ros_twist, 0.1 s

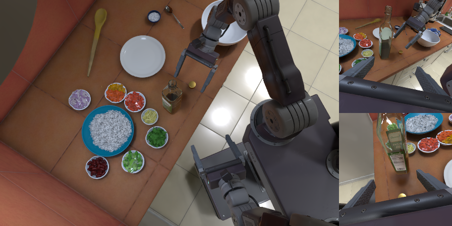R 203 -469 119, 55 44 -71, 57 -82 -6, 110. L 249 -207 224, -8 -84 -54, -100 10 0, 110. Camera 422 -152 1144, -9 -22 -97, -92 38 0

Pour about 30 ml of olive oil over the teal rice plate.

right_twist: {linear: {x: 0.032, y: 0.006, z: 0.075}, angular: {x: 0.14, y: -0.56, z: -0.47}}
right_gripper: {position: 0.110}
left_twist: {linear: {x: -0.005, y: 0.000, z: 0.001}, angular: {x: 0.00, y: 0.00, z: 0.00}}
left_gripper: {position: 0.110}
